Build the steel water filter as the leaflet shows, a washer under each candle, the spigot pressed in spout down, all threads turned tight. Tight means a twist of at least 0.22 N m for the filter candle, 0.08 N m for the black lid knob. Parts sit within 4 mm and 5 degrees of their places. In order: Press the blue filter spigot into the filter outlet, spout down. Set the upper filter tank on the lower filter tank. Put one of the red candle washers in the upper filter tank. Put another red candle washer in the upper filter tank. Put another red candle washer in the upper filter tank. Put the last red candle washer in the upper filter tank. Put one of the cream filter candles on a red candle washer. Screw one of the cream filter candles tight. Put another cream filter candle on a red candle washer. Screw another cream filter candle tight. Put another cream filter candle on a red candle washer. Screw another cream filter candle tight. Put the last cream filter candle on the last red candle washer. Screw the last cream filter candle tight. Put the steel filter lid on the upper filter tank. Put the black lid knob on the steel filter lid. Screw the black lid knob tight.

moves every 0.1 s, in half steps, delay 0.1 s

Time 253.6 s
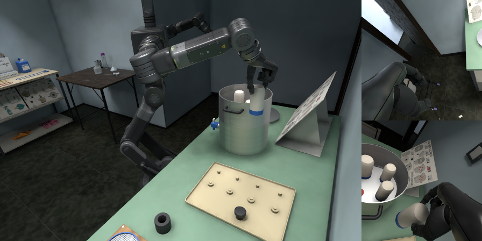C529 R563569436501600500582499557026t515519624i515575625m507545563r490542556l478542551e472543427 L554576650500600500400500497026t515474624i524433625m506433625r490459566l479461560e474548702

R464470618500428502500
R463484620502428502500
R464492618502430500500
R467494606502438500500e529486507
R474494589502448502500e529484509
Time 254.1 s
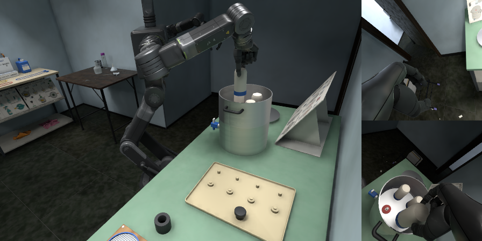C529 R554564464501600499536500593026t515519624i515575625m507545563r490542556l478542551e478541428 L554576650500600500400500497026t515474624i524433625m506433625r490459566l479461560e474547702

R483496560502466502500
R491498529502482502500
hold
hold
hold
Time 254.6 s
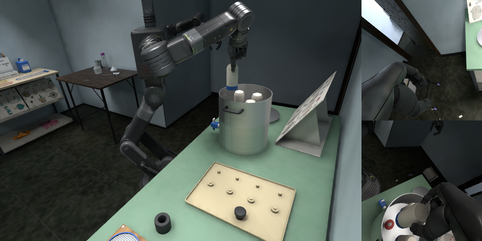C529 R551563474500600500516500599026t515519624i515575625m507545563r490542556l478542551e481539429 L554576650500600500400500497026t515474624i524433625m506433625r490459566l479461560e474548702

R502514500502482500500
R502530500502460500500
R502544498500444500500
R502544500500436500500
R502544500500432500500
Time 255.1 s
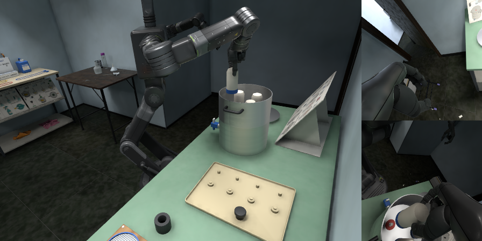C529 R551570474500600501488499599026t515519624i515575625m507545563r490542556l478542551e488539431 L554576650500600500400500497026t515474624i524433625m506433625r490459566l479461560e474548702

R500544502500432500500e550496518
R500542502500434500500e550492520
R500540500500432500500
R500536500500432500500
R500534502500432500500
